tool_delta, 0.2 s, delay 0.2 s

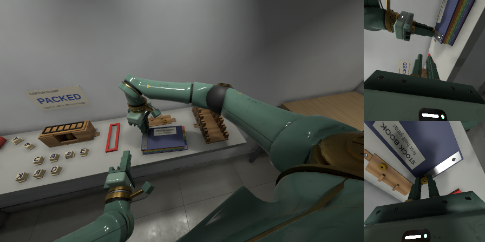R -163 458 397, 0 100 0, -29 0 -96, 18. L -193 431 247, -15 10 98, 2 100 -10, 12. Base. Head -33 46. Camera 514, 0 72 70, 100 0 0

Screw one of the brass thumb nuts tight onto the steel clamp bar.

R500500501500500489512 L500500500500500500500 B500500500
